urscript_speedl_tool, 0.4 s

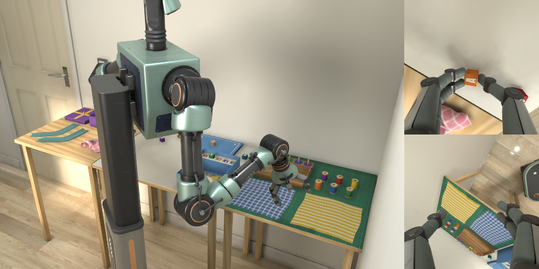R 318 769 1083, 38 91 18, -92 40 -5, 92, tips 0 -55 146, 12 54 147, -12 54 147. L -437 982 1816, 1 98 19, -4 19 -98, 20, tips 0 18 145, 12 -18 146, -12 -19 146. Base. Camera 1819, 0 44 90, 100 0 0

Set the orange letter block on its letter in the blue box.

speedl(in_tool([0.000, 0.000, 0.000, 0.00, 0.00, 0.00]), a=5) # right
rq_move(69) # right
set_thumb([0.000, 0.000, 0.000]) # right
set_index([0.000, 0.000, 0.000]) # right
set_middle([0.000, 0.000, 0.000]) # right
speedl(in_tool([0.051, 0.000, -0.058, 0.00, 0.01, 0.09]), a=5) # left
rq_move(245) # left
set_thumb([0.000, 0.000, 0.000]) # left
set_index([0.000, 0.000, 0.000]) # left
set_middle([0.000, 0.000, 0.000]) # left
set_base([0.000, 0.000, 0.000])
